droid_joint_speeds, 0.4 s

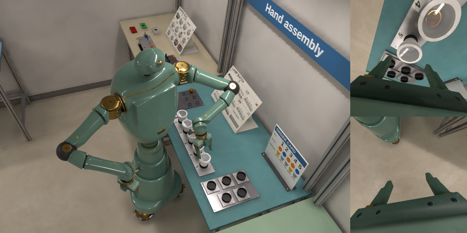R joints 82 77 -104 122 -130 84 -83, 330 -357 155, -1 0 -100, 96 30 -1, 85. L joints 87 36 -116 123 71 -83 125, 393 142 139, 35 1 -94, -3 100 0, 86. Torso joints 461. Base. Camera 1042 -657 1547, -52 44 -73, 64 77 2

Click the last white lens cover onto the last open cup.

[0.00, 0.00, 0.00, 0.00, 0.00, 0.01, 0.00, 0.23, 0.37, 0.07, 0.12, 0.22, 0.47, -0.17, 0.00, 0.22, -0.002, 0.000, 0.000, 0.000]
